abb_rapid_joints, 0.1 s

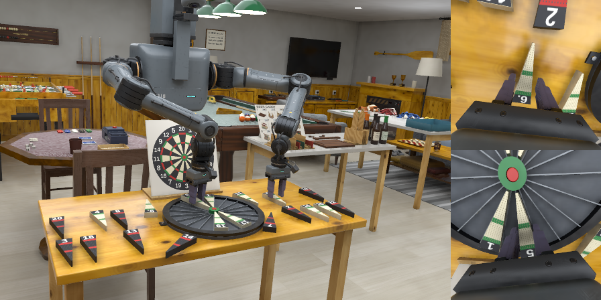R joints 84 10 -112 97 -69 -5 -21, 377 -22 42, -7 -2 -100, 30 -95 0, 31. L joints 90 57 -122 108 -59 -10 -42, 402 329 35, 0 0 -100, -1 -100 0, 43. Torso joints 764. Base. Camera 1705 -656 586, -85 48 -23, 47 88 7
T_ROB_R: MoveAbsJ [83.7,9.9,-112.2,97.3,-69.2,-5.1,-20.7], vmax, fine, tool0;
T_ROB_R: g_MoveTo 30.7;
T_ROB_L: MoveAbsJ [89.7,56.8,-122.1,108.0,-59.0,-9.6,-41.7], vmax, fine, tool0;
T_ROB_L: g_MoveTo 42.5;
Set_torso [764.5];
Set_base [0.0,0.0,0.0];

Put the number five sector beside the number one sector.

T_ROB_R: MoveAbsJ [83.7,9.8,-112.2,97.2,-69.1,-5.5,-20.7], vmax, fine, tool0;
T_ROB_R: g_MoveTo 26.8;
T_ROB_L: MoveAbsJ [88.6,56.4,-122.3,107.2,-57.9,-10.0,-42.2], vmax, fine, tool0;
Set_base [0.1,0.1,0.0];
